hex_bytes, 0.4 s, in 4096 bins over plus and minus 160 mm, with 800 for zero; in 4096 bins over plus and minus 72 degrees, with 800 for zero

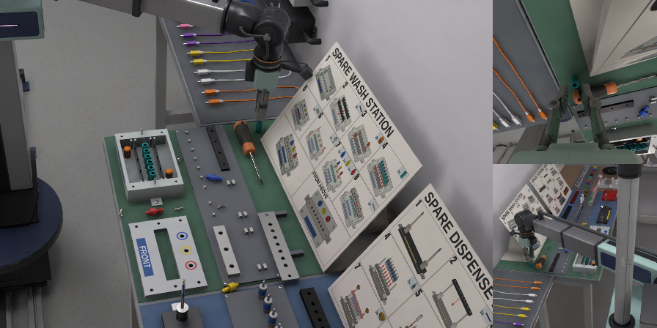R 129 1071 1404, 0 100 1, 1 1 -100, 24. Base. Camera 1137, 6 66 75, 100 -9 0

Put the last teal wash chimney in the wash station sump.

8077F98BF7F780B7FFC00800800800
